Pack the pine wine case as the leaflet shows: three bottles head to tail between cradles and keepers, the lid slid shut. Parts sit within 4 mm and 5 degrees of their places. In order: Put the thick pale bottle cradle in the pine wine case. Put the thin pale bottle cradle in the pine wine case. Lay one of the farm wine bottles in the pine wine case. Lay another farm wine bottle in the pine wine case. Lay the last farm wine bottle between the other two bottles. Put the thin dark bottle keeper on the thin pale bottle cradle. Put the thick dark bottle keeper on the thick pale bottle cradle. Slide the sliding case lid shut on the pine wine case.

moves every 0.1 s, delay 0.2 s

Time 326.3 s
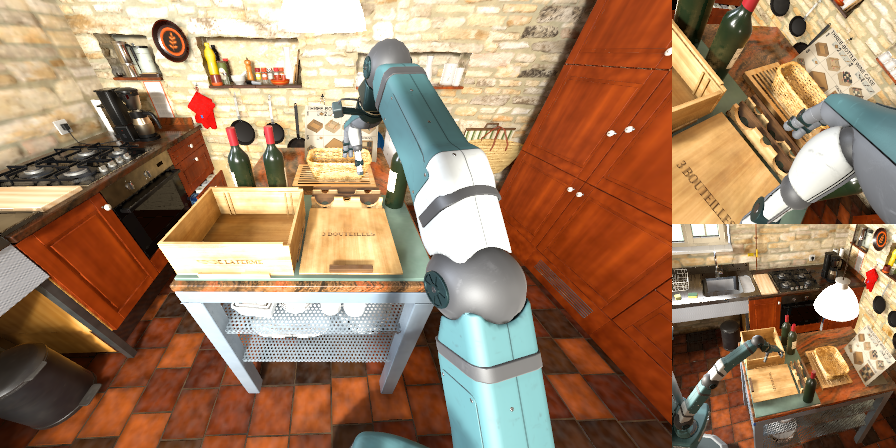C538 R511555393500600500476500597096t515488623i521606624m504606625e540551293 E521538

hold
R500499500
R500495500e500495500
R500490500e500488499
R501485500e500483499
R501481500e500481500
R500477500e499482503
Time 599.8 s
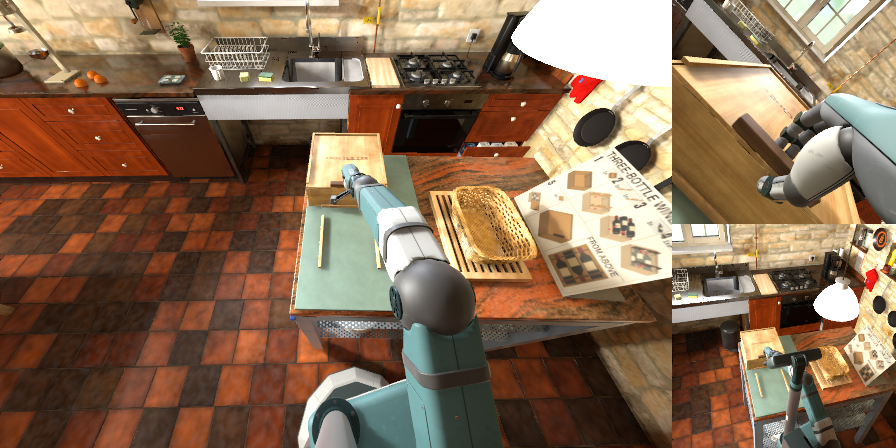C555 R510646399496594535485465593033t516523624i521570625m504570625e532571274 E575555

R500477481503500501500
R500477470505499501500
R499479463506499501500
R499480461506499501500
R500480460506499501500
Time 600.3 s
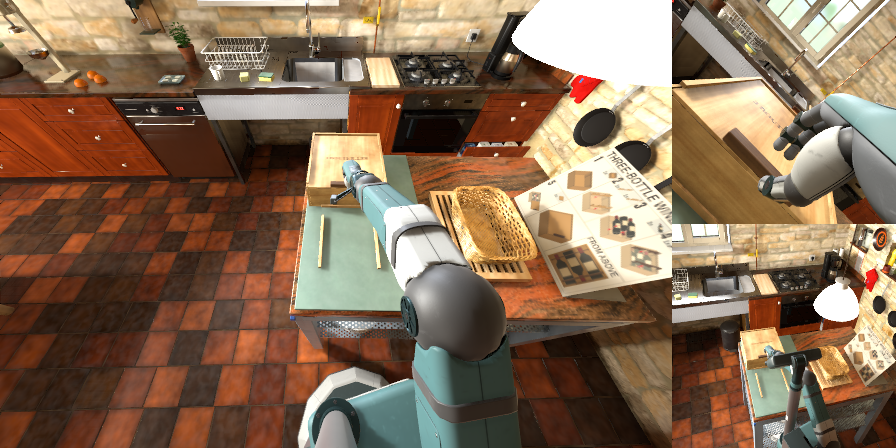C555 R510635389495591540485459590032t515524624i521570625m504570625e533556263 E575555

R500480460506499501500
R499480461506499501500
R499482464506499501500
R500485469505499500500
R500488477503499500500
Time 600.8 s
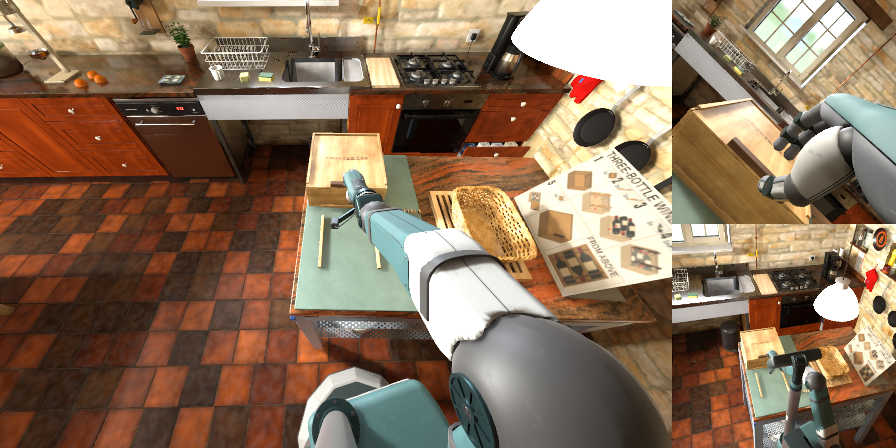C555 R510623368492585552484448584032t515524624i521570625m504570625e535541245 E575555

R499492485502499500500
R499497492
hold
R500500500
hold
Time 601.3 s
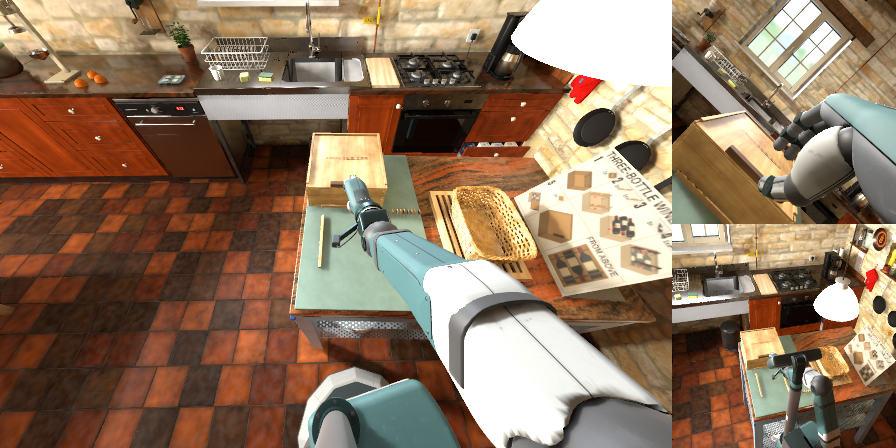C555 R510619359491582556483443581032t515524624i521570625m504570625e535537239 E575555

hold
hold
hold
hold
hold
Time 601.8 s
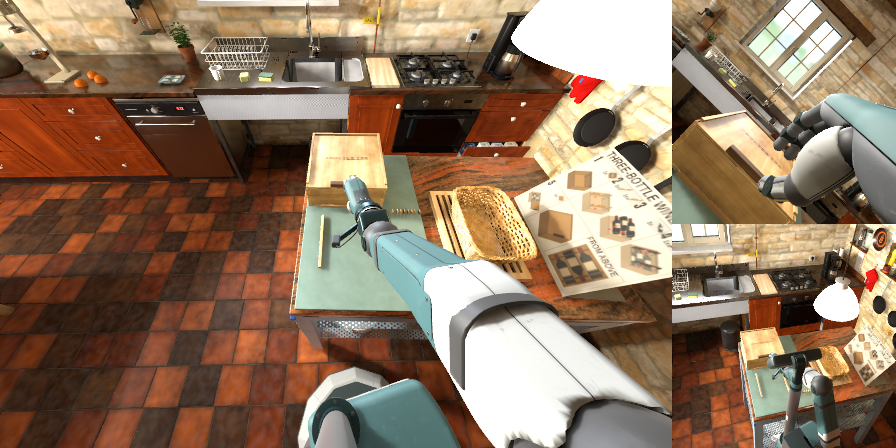C555 R510619359491583556483444581032t515524624i521570625m504570625e535537239 E575555

hold
hold
hold
hold
hold
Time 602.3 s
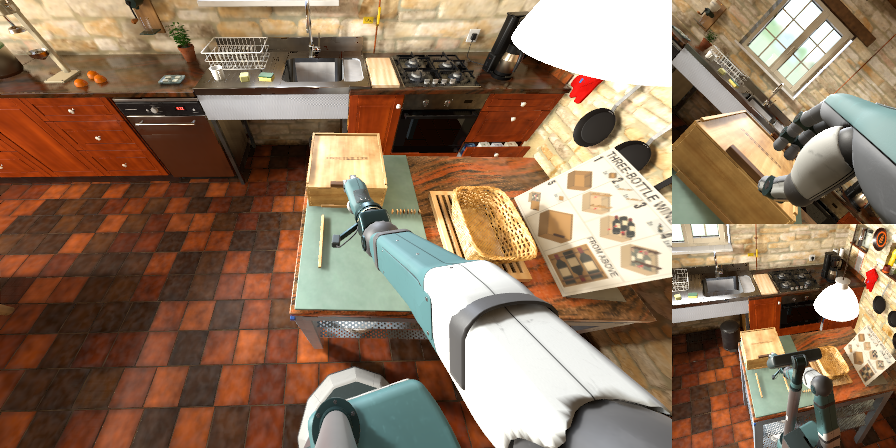C555 R510619359491583556483444581032t515524624i521570625m504570625e535537239 E575555

done
